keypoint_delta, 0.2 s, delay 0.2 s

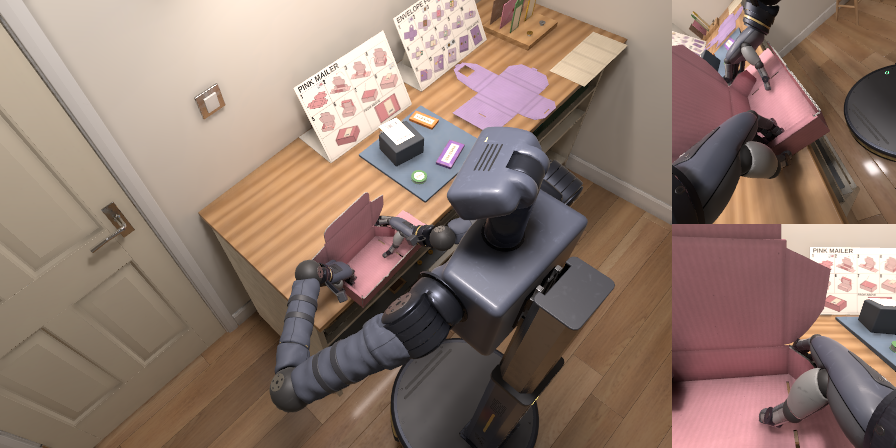R -2 1337 860, -67 74 -6, -38 -27 89, 83, tips 19 -2 124, 21 95 125, 4 96 125, -12 97 122, -27 97 106. L -122 1331 689, -7 100 -6, -68 -9 -73, 10, tips 16 -49 121, 21 -73 125, 4 -75 124, -12 -74 121, -28 -88 110. Base. Camera 2184, -9 82 57, 99 11 0

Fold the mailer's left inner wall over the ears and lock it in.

R501513499506508504500498509t471497494i501498501m500499500r500500500l500500500 L500512502507501503493500488t502487494i500507499m500498501r500501500l500499500 B500500500
